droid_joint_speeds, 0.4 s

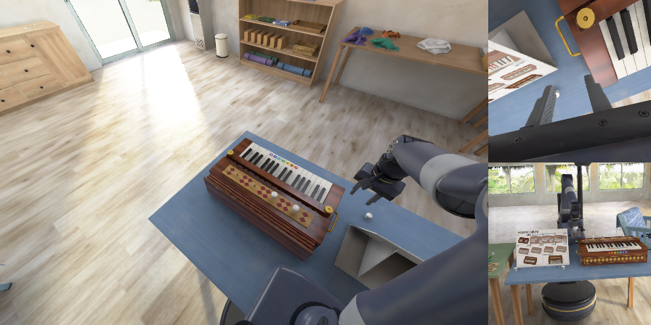R joints -8 26 93 0 61 18, 471 59 237, 0 0 -100, 17 99 0, 44. Torso joints 495. Base. Camera 1 200 775, 50 38 -78, 61 -79 0

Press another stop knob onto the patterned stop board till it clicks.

[0.58, 0.12, -0.18, 0.02, 0.07, -0.27, 0.60, 0.000, 0.000, 0.000, 0.000]
